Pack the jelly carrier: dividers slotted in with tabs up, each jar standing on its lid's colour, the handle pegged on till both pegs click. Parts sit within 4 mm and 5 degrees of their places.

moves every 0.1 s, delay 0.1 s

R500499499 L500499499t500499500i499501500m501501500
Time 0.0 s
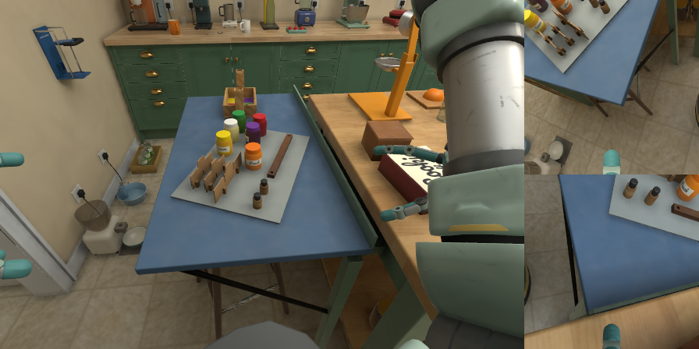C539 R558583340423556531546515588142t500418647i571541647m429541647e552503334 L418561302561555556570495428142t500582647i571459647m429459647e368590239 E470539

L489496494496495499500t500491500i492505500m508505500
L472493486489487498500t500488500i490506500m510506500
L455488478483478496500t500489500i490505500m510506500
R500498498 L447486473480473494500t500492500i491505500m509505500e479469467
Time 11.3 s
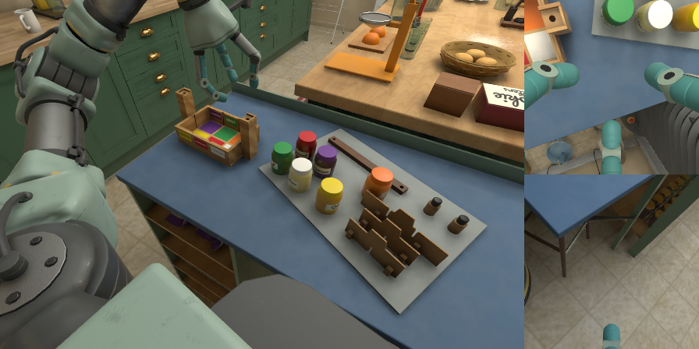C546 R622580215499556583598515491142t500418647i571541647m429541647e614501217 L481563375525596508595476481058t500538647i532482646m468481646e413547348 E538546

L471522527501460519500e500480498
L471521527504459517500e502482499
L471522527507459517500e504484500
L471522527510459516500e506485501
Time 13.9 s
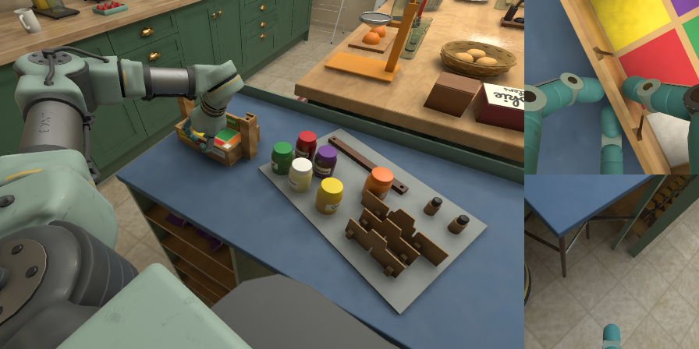C546 R622580214499556583598515491142t500418647i571541647m429541647e614501217 L453617397462588527558500582008t500516642i508494639m491494639e414550349 E538546

Lt500513505i519491508m481491508
Lt500506501i510495503m491495503
Lt500501500i503498501m497499501
Lm501500500
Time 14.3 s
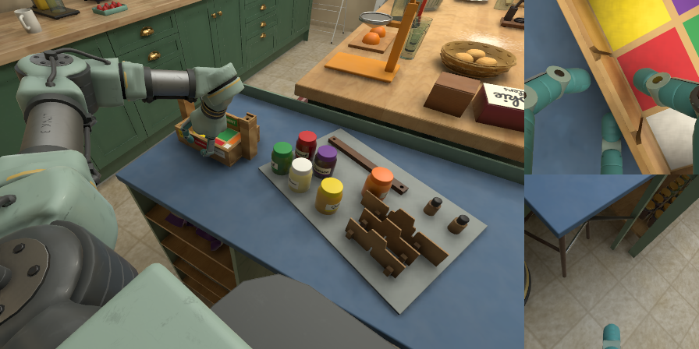C546 R622580214499556583598515491142t500418647i571541647m429541647e614501217 L453618397462588527558500582039t500528647i524486647m476486647e414550349 E538546

Li499501500
L500497499
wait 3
Lt500496500i496502500m504503500
Lt500495500i495503500
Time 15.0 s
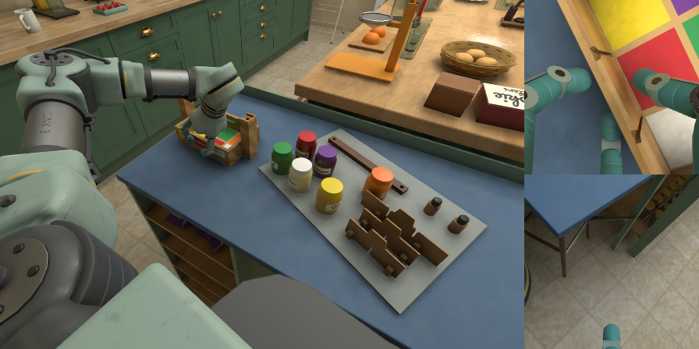C546 R622580214499556583598515491142t500418647i571541647m429541647e614501217 L453618397462588527558500582037t500527647i523487647m477486647e414550349 E538546

Lt500495500i495503500m504503500
Lt500495500i495503500m505503500
L500499499t500495500i495503500m505503500
Lt500495500i495503500m505503500
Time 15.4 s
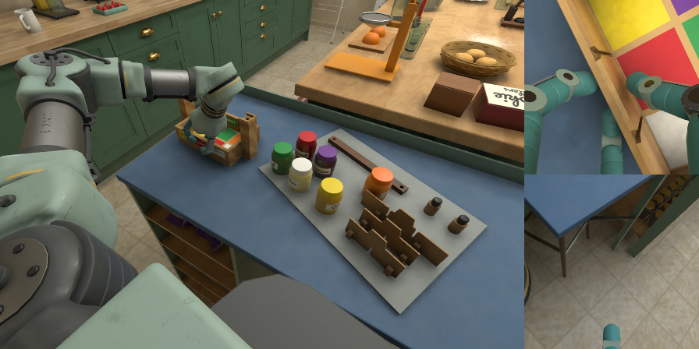C546 R622580214499556583598515491142t500418647i571541647m429541647e614501217 L453618397462588527558500582024t500520647i517490647m483490647e414550349 E538546

Lt500495500i495503500m505503500
Lt500495500i495503500m505503500
Lt500495500i495503500m505503500
Lt500500499i499501499m505503499
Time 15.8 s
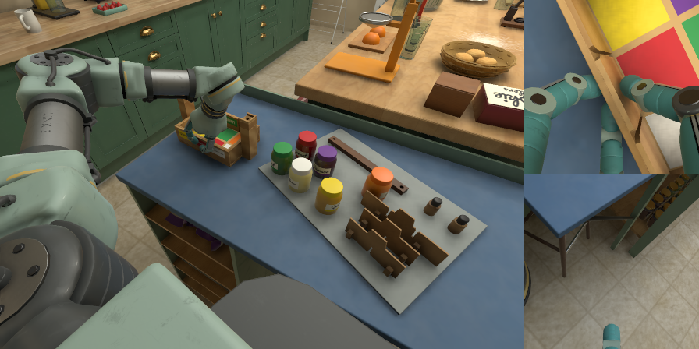C546 R622580214499556583598515491142t500418647i571541647m429541647e614501217 L453618397462588527558500582015t500516647i513492647m487492647e414550349 E538546

Lt500501499m506504499
Lm506504499
hold
Lm505504499
